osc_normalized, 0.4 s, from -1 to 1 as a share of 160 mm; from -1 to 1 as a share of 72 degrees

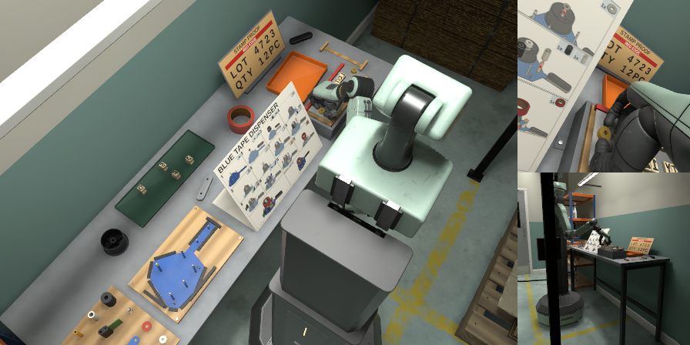R 515 353 939, 1 0 -100, 28 96 0, 11, tips 22 35 128, 24 78 130, 8 52 90, -13 48 79. Base. Camera -448 -60 2296, 40 30 -87, 56 -83 -2

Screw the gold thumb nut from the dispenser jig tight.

[-0.005, 0.012, -0.002, -0.003, 0.004, 0.485, 0.85, 0.004, 0.017, 0.007, 0.000, -0.015, 0.006, 0.000, 0.000, 0.000, 0.000, 0.000, 0.000, 0.000, 0.000, 0.000]
